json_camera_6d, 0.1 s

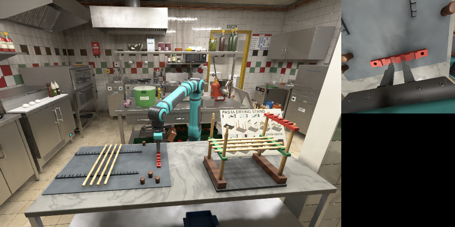R -74 213 932, 0 94 34, -8 -34 94, 22. Base. Camera 589, 0 -94 -34
{"arm": {"position": [-0.074, 0.213, 0.932], "rotation": [-0.996, 0.030, -0.078, -0.084, -0.343, 0.936], "gripper": 0.022}, "base": [0.000, 0.000, 0.000]}

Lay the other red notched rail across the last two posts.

{"arm": {"position": [-0.073, 0.226, 0.936], "rotation": [-0.996, 0.029, -0.078, -0.084, -0.343, 0.936], "gripper": 0.022}, "base": [0.000, 0.000, 0.000]}
